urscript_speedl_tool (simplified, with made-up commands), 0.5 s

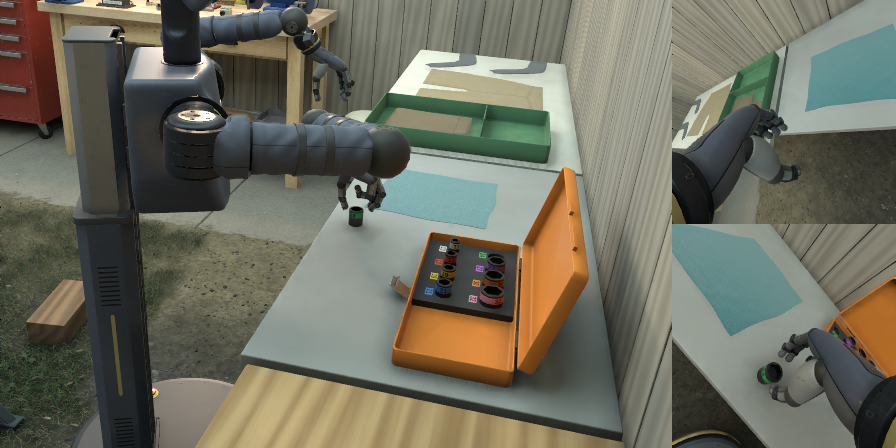R 86 671 1489, 0 100 1, 100 0 8, 45, tips 15 17 124, 24 77 126, 6 77 125, -10 40 66, -22 39 60. L 14 521 1862, 1 100 0, -97 1 -24, 60, tips 15 -9 124, 21 -84 126, 4 -85 125, -12 -85 122, -28 -87 109. Base. Camera 726, 2 44 90, 100 -5 0

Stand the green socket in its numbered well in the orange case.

right: speedl(in_tool([-0.002, -0.001, 0.033, 0.00, 0.00, 0.00]), a=5)
right: rq_move(138)
right: set_thumb([0.000, 0.004, 0.000])
right: set_index([0.000, -0.005, 0.000])
right: set_middle([0.000, -0.004, 0.000])
right: set_ring([0.000, 0.000, 0.000])
right: set_little([0.000, 0.000, 0.000])
left: speedl(in_tool([0.000, 0.000, 0.000, 0.00, 0.00, 0.00]), a=5)
left: rq_move(95)
left: set_thumb([0.000, 0.000, 0.000])
left: set_index([0.000, 0.000, 0.000])
left: set_middle([0.000, 0.000, 0.000])
left: set_ring([0.000, 0.000, 0.000])
left: set_little([0.000, 0.000, 0.000])
set_base([0.000, 0.000, 0.000])
